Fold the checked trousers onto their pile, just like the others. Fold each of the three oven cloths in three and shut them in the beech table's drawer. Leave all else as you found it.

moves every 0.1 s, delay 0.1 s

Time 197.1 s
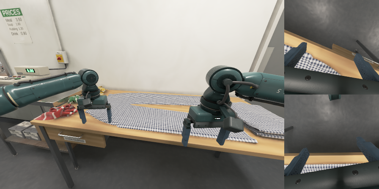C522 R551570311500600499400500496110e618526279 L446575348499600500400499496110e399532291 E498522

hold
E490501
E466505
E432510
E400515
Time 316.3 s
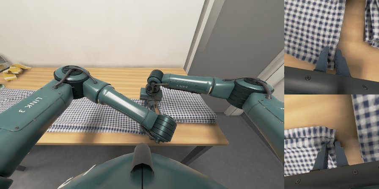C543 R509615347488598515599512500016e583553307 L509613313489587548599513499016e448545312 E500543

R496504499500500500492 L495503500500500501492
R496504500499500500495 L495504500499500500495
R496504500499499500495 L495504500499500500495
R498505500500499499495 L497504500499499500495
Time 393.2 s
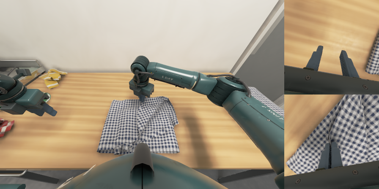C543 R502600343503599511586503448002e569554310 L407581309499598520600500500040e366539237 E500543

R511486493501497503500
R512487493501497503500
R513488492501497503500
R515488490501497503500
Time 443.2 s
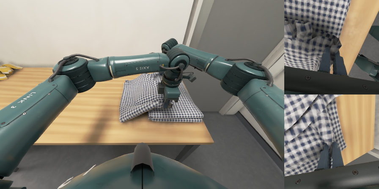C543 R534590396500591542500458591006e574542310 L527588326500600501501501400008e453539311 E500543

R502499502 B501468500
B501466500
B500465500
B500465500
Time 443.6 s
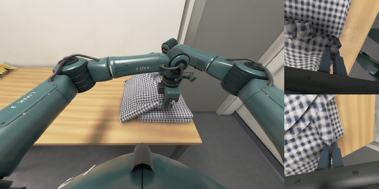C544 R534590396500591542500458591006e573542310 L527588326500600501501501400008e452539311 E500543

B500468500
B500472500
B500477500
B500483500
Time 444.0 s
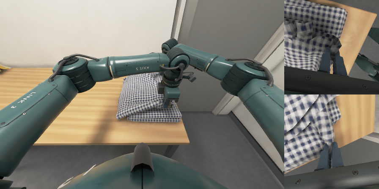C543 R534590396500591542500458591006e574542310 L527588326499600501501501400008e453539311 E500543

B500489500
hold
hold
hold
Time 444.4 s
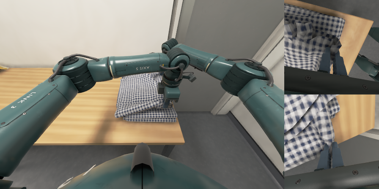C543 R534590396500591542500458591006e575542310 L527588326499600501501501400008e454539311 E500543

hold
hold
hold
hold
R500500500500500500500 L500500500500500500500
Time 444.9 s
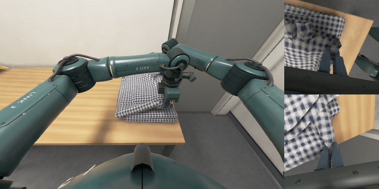C543 R534590396500591542500458591006e575542310 L527588326500600501501501400008e454539311 E500543

hold
hold
hold
hold
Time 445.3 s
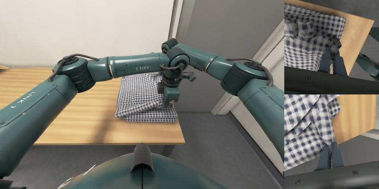C543 R534590396500591541500459591006e575542310 L527588326500600502501502400008e454539312 E500543

R503501502 L503501498
R505502502 L505503498
R507504502502500500500 L507505497
R507505503 L507507497
R508506503 L508508497498500500500
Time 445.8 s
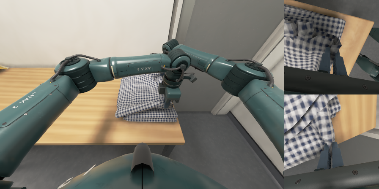C543 R535591396500591542500458591006e576543310 L529589326499600502501502400008e455539311 E500543

R508507503502499500500 L508508497
R508507503 L507508497
R507507503501500500500 L506508497
R506507503 L505509497
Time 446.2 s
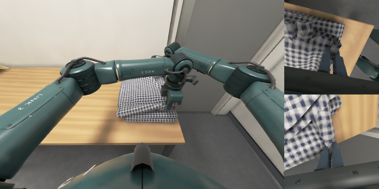C543 R538594396499591543499457591006e578544310 L531592326499600501501501400008e458541311 E500543

R506507503500500499500 L505509497
R506507502500500499500 L505510497
R505507502500500500500 L505510497
R504507503 L504508497
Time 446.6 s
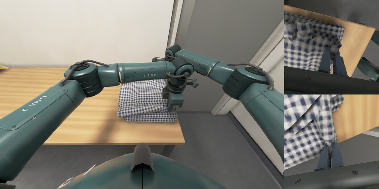C543 R539597396499591541499459591006e578546309 L533596326499600501501501400008e460543310 E500543

R504505503 L503506497
R503502502501500499500
hold
hold
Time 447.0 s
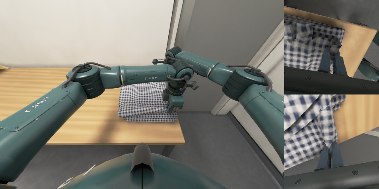C543 R540599396499592540499460592006e578547309 L533598326499600501501501400008e461544310 E500543

hold
R502499504501500499535 L502500495499500499532
R502498506 L502500493
R501497506 L501499492
R500497505 L500499494
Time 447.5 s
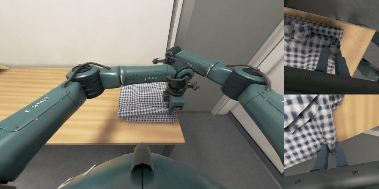C543 R541598398500591540499460591021e577546310 L534598324500600501500501400020e460544310 E500543

R500497505 L500499495
R499498504 L500499496
R500499503 L500499498
hold
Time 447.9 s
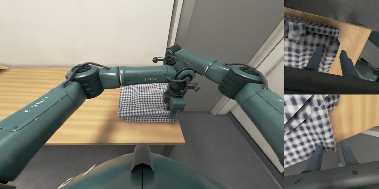C543 R541597400500591541499459591041e574546310 L534598322500600500501500400040e460544310 E500543

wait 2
R500500500
R500499500 L501499500
R501492499 L502492499
R503485498 L503484499
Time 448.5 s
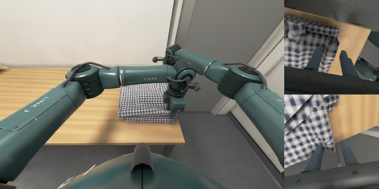C543 R541597400500591541499459591041e574545310 L534597322500600500501500400040e460544310 E500543

R504477496500500501500 L504476499
R504475494 L504474498
R506478493499503501500 L503479499500498500500
R506486492499505501500 L500487499500496500500
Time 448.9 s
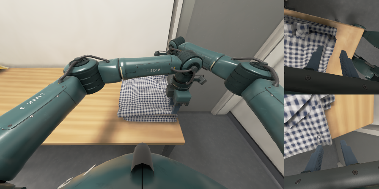C543 R542587398499591541500459591041e577542310 L536587321500600500501500400040e461539310 E500543

R506491492499507502500 L498492500500494500500
R506492492498508503500 L496493500501492500500
R506493491498508503500 L495494500501492500500
R506494490498508503500 L493495500501492500500
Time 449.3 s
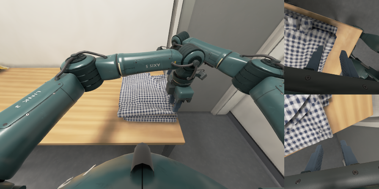C543 R545583394501592539511461592041e581539309 L535584321500600501511501401040e461537310 E500543

R506494489498509503500 L491495500501492500500
R506493489498509503500 L489495499501492499500
R506494489498508502500 L488495499501492499500
R507494489498508502500 L486496499500492500500
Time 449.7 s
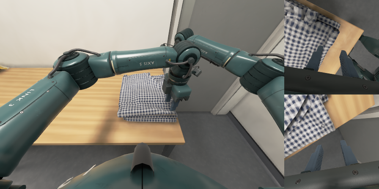C543 R547580390501593536524464590041e586538307 L531582321501600502522502403040e457535311 E500543

R507495488498509503500 L484496499500492500500
R506495488498509503500 L483496499501492500500
R506495487498508503500 L481496499501492500500
R507495486498508503500 L479497498501492500500
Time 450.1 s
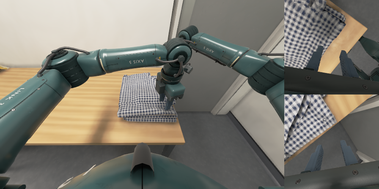C543 R550578385502594534537468587041e590537305 L524580320501600504534503406040e450535312 E500543

R507496486498508502500 L477497498500492500500
R506497486498508502500 L475497499500492500500
R506497485498509503500 L473497499501492500500
R508497484498509503500 L472497499501492500500
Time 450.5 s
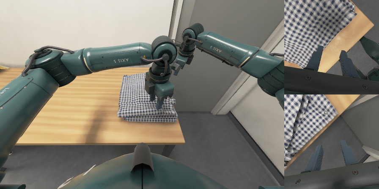C543 R553576378503595531549472583041e595537303 L513578320501600505545503411040e440534312 E500543

R507497484498508503500 L471497498501492500500
R507497484498508503500 L468498499501492500500
R507497483498508502500 L466498499500492500500
R507498482498509502500 L464498498500492500500
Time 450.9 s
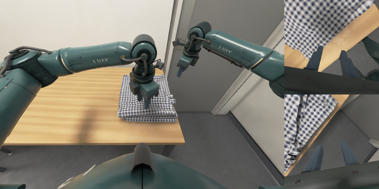C543 R556575371502596528560476577041e601537300 L500577319501600506556505417040e428534310 E500543

R507498482498509503500 L463499498500492500500
R508498481498508503500 L461499498501492500500
R508498481498508503500 L460499499501492500500
R508499480498509503500 L457499499501492500500
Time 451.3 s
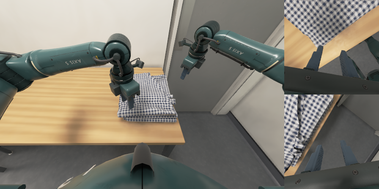C543 R559574363502597526570481569041e606537296 L484577318501600508565505424040e412534305 E500543

R508499480498508502500 L455499498500492500500
R508499479498508502500 L454499498500492500500
R507499478498508503500 L452499499500492500500
R508499478498509503500 L450499499501492500500
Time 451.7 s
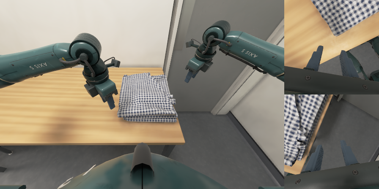C543 R563574354501597523579485560041e612537291 L465576318501600508574505433040e395536295 E500543

R508499478498509503500 L448499499501492500500
R507500478498508503500 L449500499501492500500
R506500482498506502500 L458500499500494500500
R505500488499504501500 L471500500500496500500
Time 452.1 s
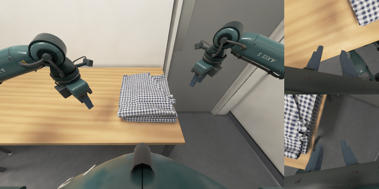C543 R566574345500598520586490550041e618538285 L443576317500600510581506442040e380538279 E500543

R503500494 L485500501
L495500500
hold
hold
hold
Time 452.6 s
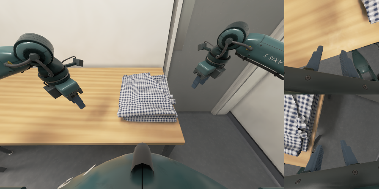C543 R567573343500598520587491548041e620538282 L437576317500600510583506444040e376538272 E500543

B500501500
B500502500
B500503500
B500505500
B500506500
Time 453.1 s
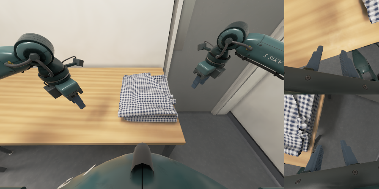C543 R567573343500598520587491548041e620538282 L437576317500600510583506444040e376538272 E500543

B500508500
B500509500
B500510500
B500511500
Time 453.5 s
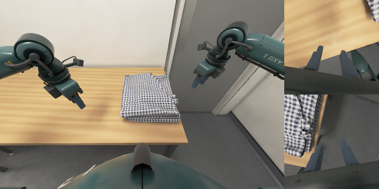C543 R567573343500598520587491548041e620538282 L437576317500600510583506444040e376538272 E500543

B500512500
B500514500
B500515500
B500517500
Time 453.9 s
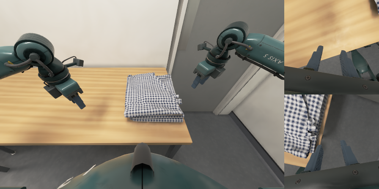C543 R567573343500598520587491548041e619538282 L437576317500600510583506444040e376538272 E500543

B500518500
B501519501
B501520501
B500522500
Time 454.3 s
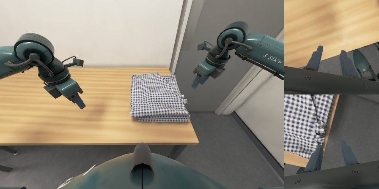C543 R567573343500598520587491548041e620538282 L437576317500600510583506444040e376538272 E500543

B500523500
B500524500
B500525500
B500526500
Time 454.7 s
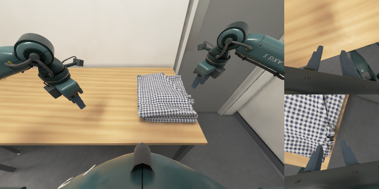C543 R567573343500598520587491548041e620538282 L437576317500600510583506444040e376538272 E500543

B500527500
B500528500
B500529500
B501530501
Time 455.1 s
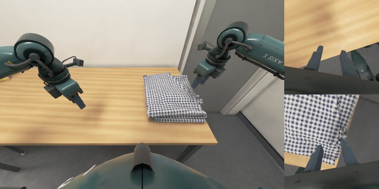C543 R567573343500598520587491548041e619538282 L437576317500600510583506444040e376538272 E500543

B501530501
B500532500
B500533500
B500534500
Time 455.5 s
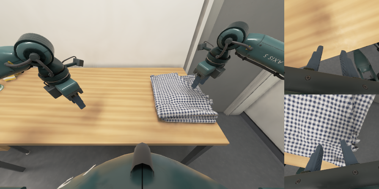C543 R567573343500598520587491548041e620538282 L437576317500600510583506444040e376538272 E500543

B500534500
B500535500
B501536501
B501537501
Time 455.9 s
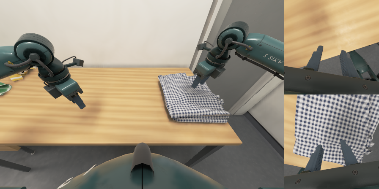C543 R567573343500598520587491548041e619538282 L437576317500600510583506444040e376538272 E500543

B500537500
B500538500
B500539500
B500539500
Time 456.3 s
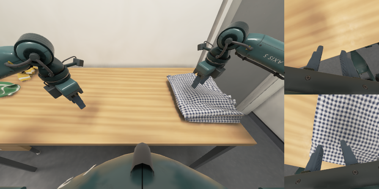C543 R567573343500598520587491548041e619538282 L437576317500600510583506444040e376538272 E500543

B500539500
B501540501
B501541501
B500540500
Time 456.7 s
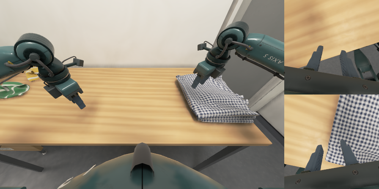C543 R567573343499598520587491548041e619538282 L437576317500600510583506444040e375538272 E500543

B500541500
B500542500
B501542501
B501542501
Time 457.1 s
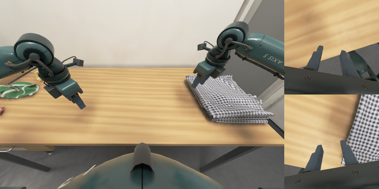C543 R567573343500598520587491548041e620538282 L437576317500600510583506444040e376538272 E500543

B500542500
B500542500
B500542500
B500542500
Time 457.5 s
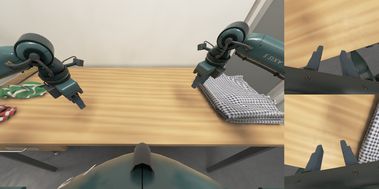C543 R567573343500598520587491548041e620538282 L437576317500600510583506444040e376538272 E500543

B500542500
B501542501
B501542501
B500542500
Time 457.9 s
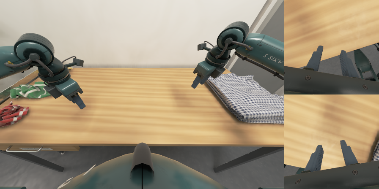C543 R567573343500598520587491548041e620538282 L437576317500600510583506444040e376538272 E500543

B500541500
B500542500
B501541501
B501541501
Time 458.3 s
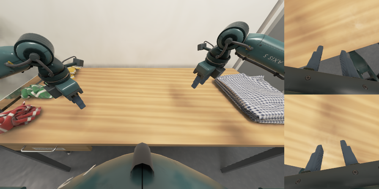C543 R567573343500598520587491548041e620538282 L437576317500600510583506444040e376538272 E500543

B500540500
B500540500
B500539500
B500539500
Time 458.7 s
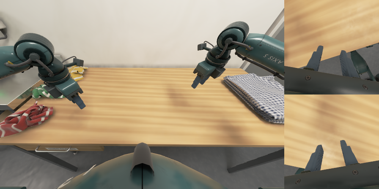C543 R567573343500598520587491548041e620538282 L437576317500600510583506444040e376538272 E500543

B500539500
B501538501
B501537501
B500536500
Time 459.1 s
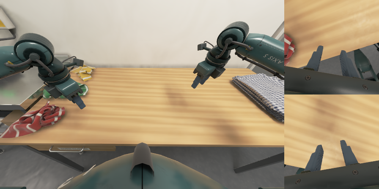C543 R567573343500598520587491548041e620538282 L437576317500600510583506444040e376538272 E500543

B500536500
B500535500
B500535500
B500533500
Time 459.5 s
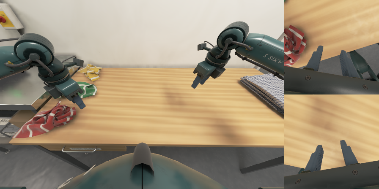C543 R567573343500598520587491548041e620538282 L437576317500600510583506444040e376538272 E500543

B501533501
B501532501
B500530500
B500530500
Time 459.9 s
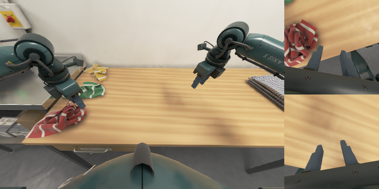C543 R567573343500598520587491548041e620538282 L437576317500600510583506444040e376538272 E500543

B500529500
B500528500
B500527500
B500526500
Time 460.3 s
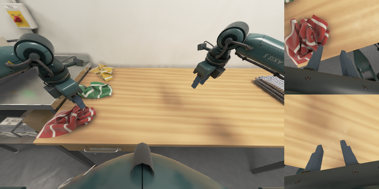C543 R567573343500598520587491548041e620538282 L437576317500600510583506444040e376538272 E500543

B500525500
B501523501
B501522501
B500521500
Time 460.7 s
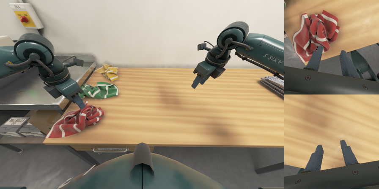C543 R567573343500598520587491548041e620538282 L437576317500600510583506444040e376538272 E500543

B500520500
B500519500
B500518500
B500517500
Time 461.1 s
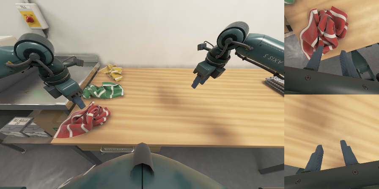C543 R567573343500598520587491548041e620538282 L437576317500600510583506444040e376538272 E500543

B500515500
B500513500
B500512500
B500511500
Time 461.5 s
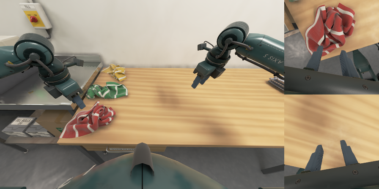C543 R567573343500598520587491548041e620538282 L437576317500600510583506444040e376538272 E500543

B500510500
B500509500
B500507500
B500506500
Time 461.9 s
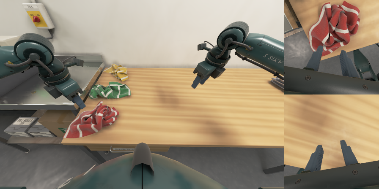C543 R567573343500598520587491548041e620538282 L437576317500600510583506444040e376538272 E500543

B500505500
hold
B500502500
hold
